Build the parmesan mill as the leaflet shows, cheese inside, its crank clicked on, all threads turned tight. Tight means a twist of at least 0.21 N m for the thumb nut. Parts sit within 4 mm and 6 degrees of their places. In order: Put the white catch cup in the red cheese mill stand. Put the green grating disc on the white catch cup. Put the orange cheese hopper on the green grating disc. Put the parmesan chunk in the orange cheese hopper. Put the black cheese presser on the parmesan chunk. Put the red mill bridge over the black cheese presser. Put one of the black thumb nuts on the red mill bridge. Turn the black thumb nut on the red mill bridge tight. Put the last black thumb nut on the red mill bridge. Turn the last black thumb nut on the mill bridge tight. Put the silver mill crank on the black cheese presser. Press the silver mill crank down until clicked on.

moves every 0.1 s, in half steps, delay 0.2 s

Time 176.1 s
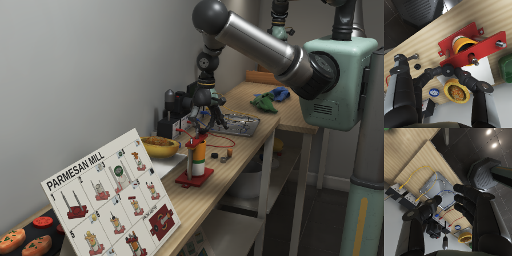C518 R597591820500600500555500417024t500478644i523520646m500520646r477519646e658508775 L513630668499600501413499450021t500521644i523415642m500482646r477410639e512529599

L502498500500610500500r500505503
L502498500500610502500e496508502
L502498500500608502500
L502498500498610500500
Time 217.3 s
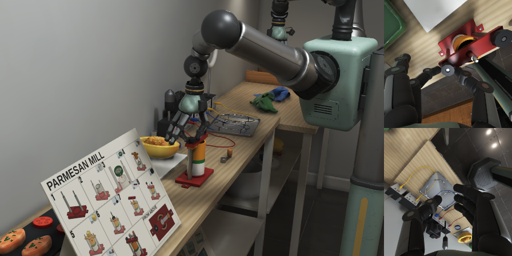C518 R597591820500600500555500417024t500478644i523520646m500520646r477519646e658508775 L504630642500600500579500561027t500523645i523421645m500478646r477411640e518535574

L502498498500384502500i500487492r500490493
L502498498500384502500i500490493e498502500
L502500498500386500500i500490492r500493494
L502498500500386500500i500488490r500494494
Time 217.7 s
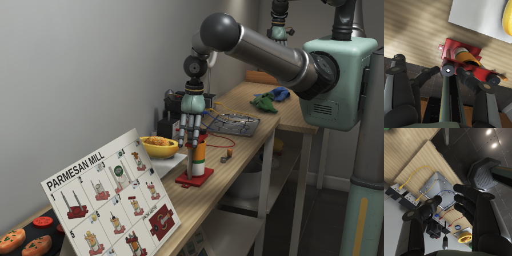C518 R597591820500600500555500417024t500478644i523520646m500520646r477519646e658508775 L503630642500600500504500600032t500526645i523410639m500476646r477406637e517536573

L502498498500386500500r500496497e500496504
L502500498500384502500i500493494r500496496
L502498498500386502500i500494495e498502504
L502498498500386500500r500497497
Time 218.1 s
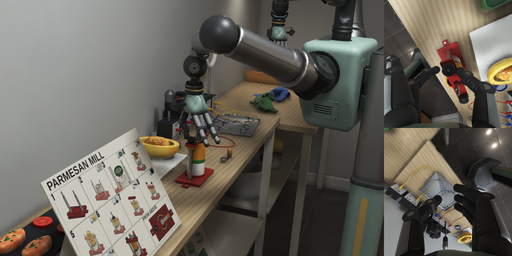C518 R597591820500600500555500417024t500478644i523520646m500520646r477519646e658508775 L503630642500600500426500567033t500526645i523403634m500476646r477402633e517537573

L500498498500386500500e498502500
L502500498500386500500
L502500500500392502500
L502500498500432500500
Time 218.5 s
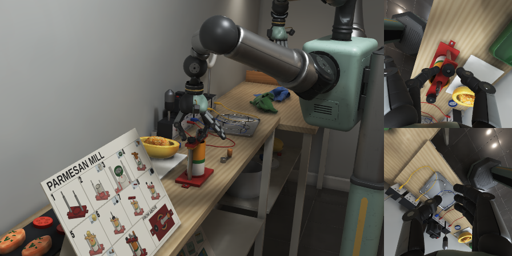C518 R597591820500600500555500417024t500478644i523520646m500520646r477519646e658508775 L503630642500600500401500487033t500526645i523398630m500476646r477398630e517538573

L502498498
hold
hold
L502498500500504502500t500498500m500501500
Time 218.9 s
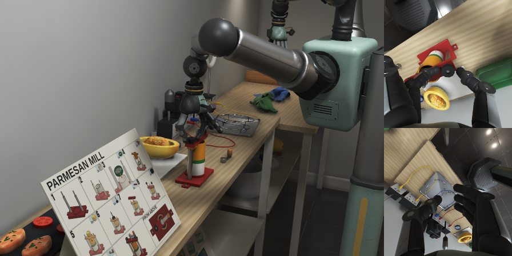C518 R597591820500600500555500417024t500478644i523520646m500520646r477519646e658508775 L503630642500600500420500439033t500526645i523398629m500476646r477398629e517539573

L502498498500508502500t500495500m500505500
L502500498500518500500t500495500
L502500498500532498500t500495500m500505500e500492504
L500498500500562500500t500497499m500504499
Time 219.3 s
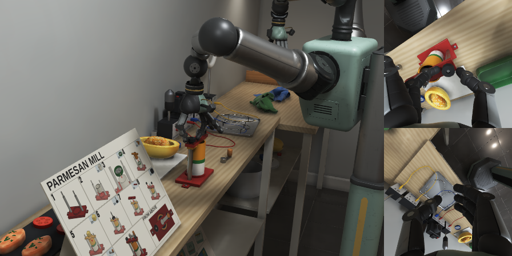C518 R597591820500600500555500417024t500478644i523520646m500520646r477519646e658508775 L503629642500600500419500442030t500525645i523398629m500477646r477398629e517539573

L500498500500590500500t500492497i500503502m500511496r500504504
L502500500500602500500t500488496i500506505m500518493r500506505e500492504
L502500500500604500500t500488496i500506505m500518493r500506505
L502498500500606500500t500487496i500506505m500518493r500506505
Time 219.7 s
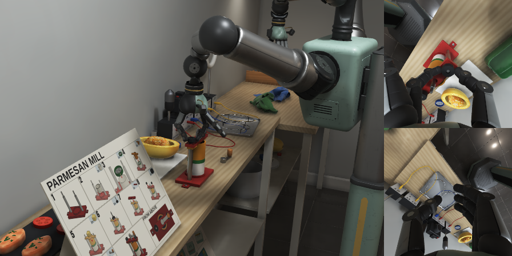C518 R597591820500600500555500417024t500478644i523520646m500520646r477519646e658508775 L503630642500600500401500483023t500521645i523398630m500480646r477398630e517538573

L502498498500606498500i500506505m500518493r500506505e502492504
L502498498500604498500i500507505r500507505
L504498500500606500500i500506504
L504498498500606500500e502490504
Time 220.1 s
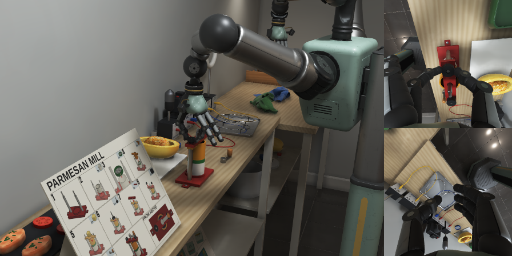C518 R597591820500600500555500417024t500478644i523520646m500520646r477519646e658508775 L503630642500600500419500559021t500521645i523406636m500481646r477405636e517536574

L504498498500604500500i500504502r500504502
L504498498500606500500i500504502r500505503
L504498498500604498500i500504502r500505503e502488504
L504498498500604498500i500505503r500505503
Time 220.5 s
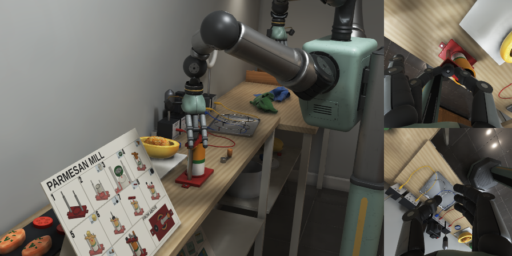C518 R597591820500600500555500417024t500478644i523520646m500520646r477519646e658508775 L503630642500600500487500599021t500520645i523412640m500481646r477412640e518535574

L504498498500604500500
L504498498500604500500e502492504
L504498498500606500500
L504498498500606498500
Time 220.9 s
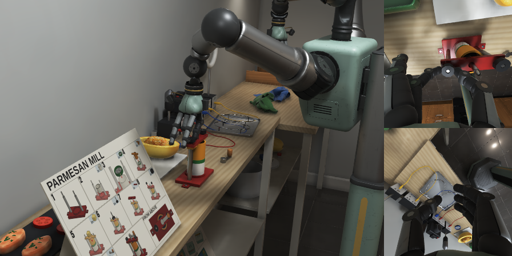C518 R597591820500600500555500417024t500478644i523520646m500520646r477519646e658508775 L503630643500600500561500579021t500520645i523418643m500481646r477417643e518533575

L502498496500598498500e504486506
L502498496500562500500
Lt500489496m500517494
Lt500490496
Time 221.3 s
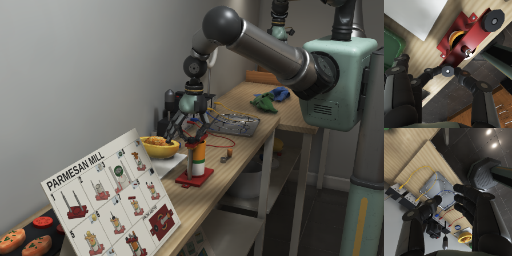C518 R597591820500600500555500417024t500478644i523520646m500520646r477519646e658508775 L503630643500600500599500513021t500520645i523419644m500481646r477418644e519531575

Lm500516494
Lt500492497m500512496
L502498498500498500500t500497499m500504499
L502498498500492500500t500501500m500499500e494510498
L502498496500472500500e490520495
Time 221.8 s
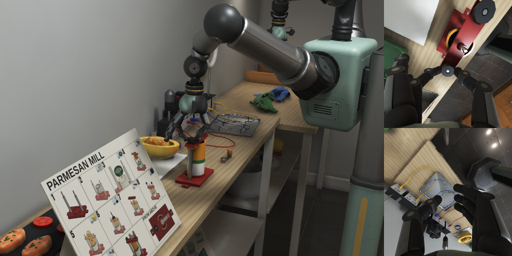C518 R597591820500600500555500417024t500478644i523520646m500520646r477519646e658508775 L503630643499600500600501504022t500520645i523419644m500481646r477418644e519531575

L502500496500446500500t500501500
L502500498500418500500t500501500m500500499
L502498500500398502500t500503500m500497500
L502498500500386502500t500504500m500496500e498504502
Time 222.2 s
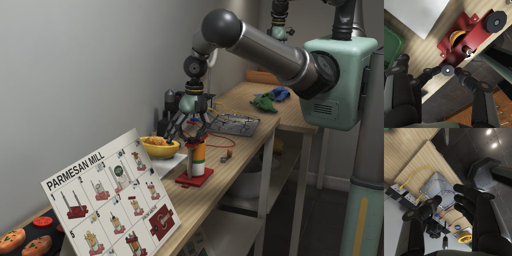C518 R597591820500600500555500417024t500478644i523520646m500520646r477519646e658508775 L503630642500600500594500533025t500522645i523419644m500479647r477418644e518533574

L502500498500384500500m500497500
L502498500500384500500i500490494m500499500r500491494
L500498500500386502500i500488492r500488493e496504502
L500500498500386502500i500488492r500487492
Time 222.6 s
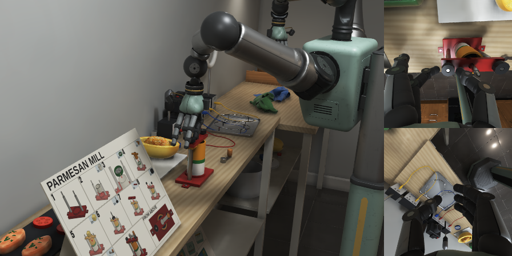C518 R597591820500600500555500417024t500478644i523520646m500520646r477519646e658508775 L503630642500600500536500593032t500525645i523419644m500475646r477418644e518535574

L502500498500384500500i500488492r500488491
L502498498500386500500i500490492e498500502
L502498498500386502500e502490504
L502498498500386502500i500496496
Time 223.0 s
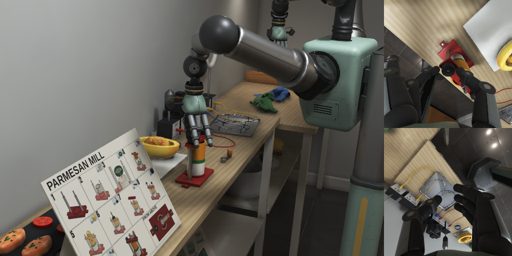C518 R597591820500600500555500417024t500478644i523520646m500520646r477519646e658508775 L503630642500600500451500587033t500526645i523404634m500476646r477403634e517537573

L502498498500384500500e498504502
L502500500500386500500i500498499
L502500500500386500500
L502500498500384500500e496506500
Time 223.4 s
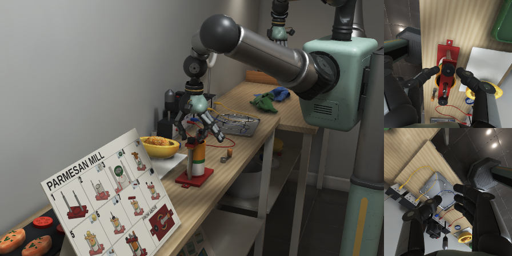C518 R597591820500600500555500417024t500478644i523520646m500520646r477519646e658508775 L503630642500600500402500519033t500526645i523398629m500476646r477403634e517537573

L500498498500394502500
L502498498500434502500
L504498498500476500500
L502498498
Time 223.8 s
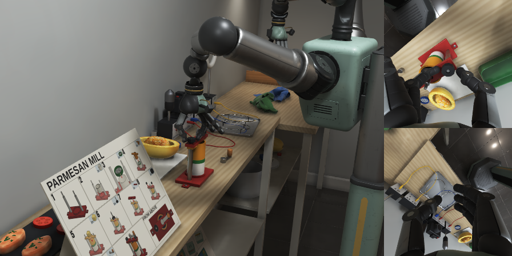C518 R597591820500600500555500417024t500478644i523520646m500520646r477519646e658508775 L503630642500600500418500443033t500526645i523397629m500476646r477403634e517539573

hold
Lt500498500m500501500r500494495
L502500498500504500500t500495500m500504500
L502498498500508500500t500495500m500504500
L502498498500518500500t500495500m500504500
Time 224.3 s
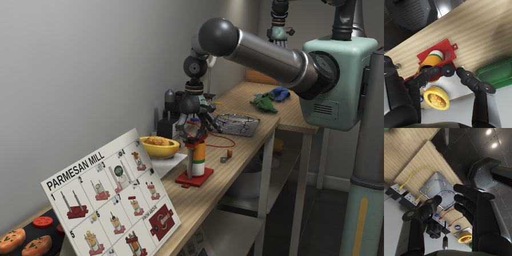C518 R597591820500600500555500417024t500478644i523520646m500520646r477519646e658508775 L503630642500600500420500439032t500526645i523397629m500476646r477402633e517539573

L502498500500532500500t500498500
L502500500500562500500t500494498i500502502m500509497r500501501e500492506
L502500500500590500500t500489496i500505504m500515494r500505504
L502498500500602500500t500487495i500507506m500518493r500508507e502490502
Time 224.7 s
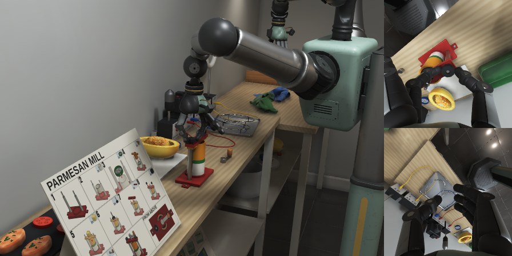C518 R597591820500600500555500417024t500478644i523520646m500520646r477519646e658508775 L503630642500600500413500451025t500522645i523397629m500479647r477397629e516539573

L502498500500604498500t500486495i500506505
L502498500500604498500i500506505r500506505
L504498500502606500500i500506505m500517494r500507505e502492504
L504498500502604500500i500506504
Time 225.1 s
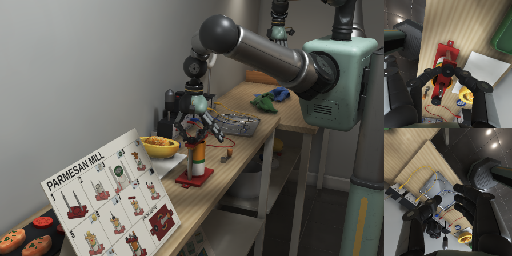C518 R597591820500600500555500417024t500478644i523520646m500520646r477519646e658508775 L503630642500600500403500523022t500521645i523403634m500481646r477404635e517537573

L504498500500606500500
L504498500500606500500i500504502r500503502e500492508
L504498498500606500500i500505503r500503502
L504498498500606500500i500506503r500503502
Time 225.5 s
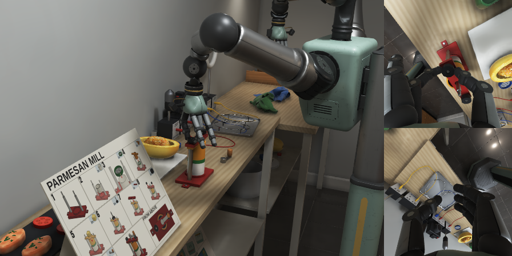C518 R597591820500600500555500417024t500478644i523520646m500520646r477519646e658508775 L503630642500600500449500586022t500521645i523410639m500481646r477410639e517536574

L506498498500604498500e502490508
L506498498500604498500i500504502m500518493
L504498498500604500500i500505502
L504498496500604500500e502490506
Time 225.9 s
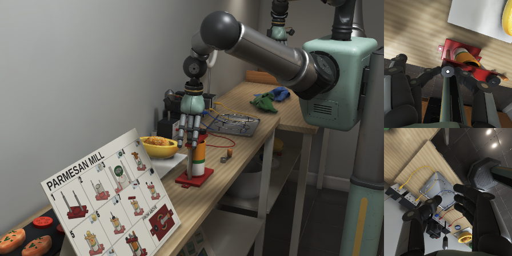C518 R597591820500600500555500417024t500478644i523520646m500520646r477519646e658508775 L503630643500600500526500596022t500520645i523417643m500481646r477413641e518534574

L504498496500604500500
L504498496500606500500
L504498496500598500500e504484508
L504498496500562500500
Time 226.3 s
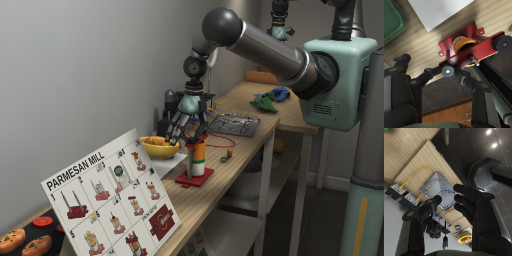C518 R597591820500600500555500417024t500478644i523520646m500520646r477519646e658508775 L503630643500600500587500549022t500520645i523421644m500481646r477414642e519533575

hold
hold
hold
Lt500494498m500510497
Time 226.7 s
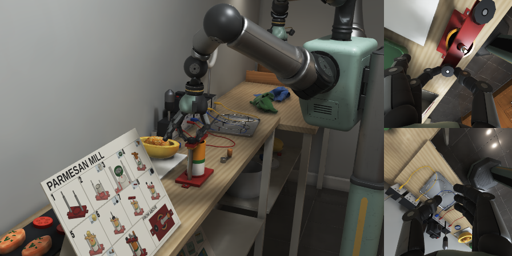C518 R597591820500600500555500417024t500478644i523520646m500520646r477519646e658508775 L503630643499600500600501504022t500520645i523421645m500480646r477414642e519531575

L502498496500492500500t500499500m500500501e494512500
L502498496500470500500t500501500m500499500e492520494
L502498496500444500500
L502498498500418500500t500501500m500500499
L502500498500396500500t500501500m500499500
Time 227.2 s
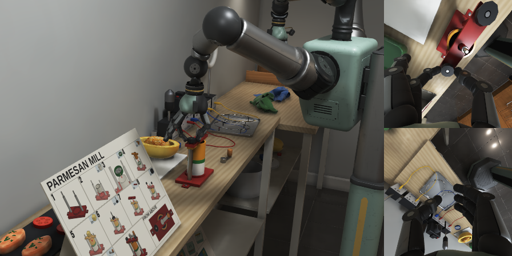C518 R597591820500600500555500417024t500478644i523520646m500520646r477519646e658508775 L503630642499600500599501514025t500521645i523421645m500479647r477414642e519533574

L500500498500386500500t500503500m500497500e496506502
L500498500500386500500t500503500m500498500
L502498500500386502500t500503500m500499500
L502500498500384502500i500493497r500495497e496506502
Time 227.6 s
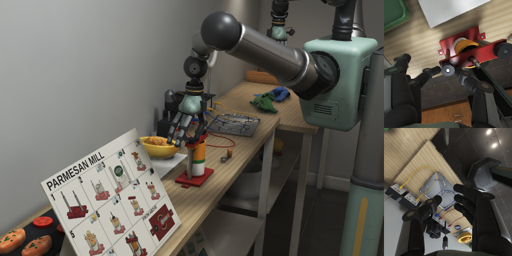C518 R597591820500600500555500417024t500478644i523520646m500520646r477519646e658508775 L503630642500600500565500576028t500523645i523421645m500478646r477414642e518535574

L502500498500386500500i500487493r500492494
L502498498500386500500i500486492m500499500
L502498498500384500500i500487491r500493494e498504500
L502498498500384500500i500488491r500490492e502492502
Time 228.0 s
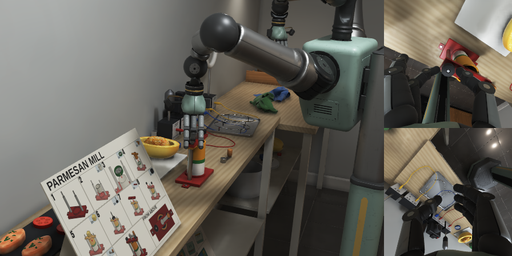C518 R597591820500600500555500417024t500478644i523520646m500520646r477519646e658508775 L503630642500600500483500599031t500525645i523415642m500476646r477410639e517537573

L502498500500386500500i500491493
L502500500500384502500e496502504
L500500498500384502500i500497498
L502498498500386500500r500499499
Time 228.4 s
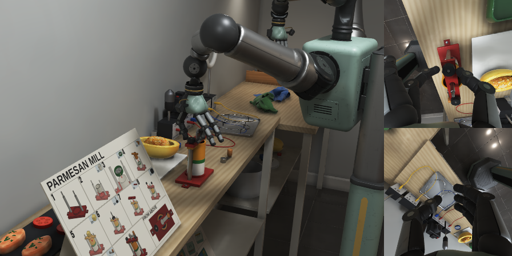C518 R597591820500600500555500417024t500478644i523520646m500520646r477519646e658508775 L503630642500600500413500550032t500526645i523400632m500475646r477400631e517537573

L502498498500386500500e498504502
L502500498500394500500
L502500498500434500500i500499499
L502498498500478500500
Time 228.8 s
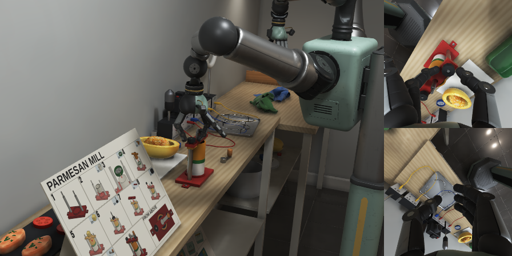C518 R597591820500600500555500417024t500478644i523520646m500520646r477519646e658508775 L503630642500600500406500465033t500526645i523398630m500475646r477398630e517538573

hold
hold
L502498498500504500500t500498500m500501500
L502498498500508500500t500495500m500505500
